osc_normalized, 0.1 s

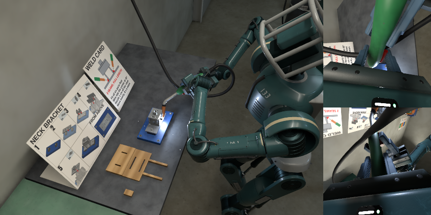R 385 -216 170, 73 65 19, -60 75 -27, 34. L 422 -193 148, 34 -61 -71, -60 44 -67, 43. Base. Camera 386 867 1117, 10 -68 -72, -99 -12 -2

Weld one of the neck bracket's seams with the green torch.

[0.000, 0.000, 0.000, 0.000, 0.000, 0.000, 0.56, 0.005, -0.001, -0.001, 0.000, 0.000, 0.000, 0.31, 0.000, 0.000, 0.000]
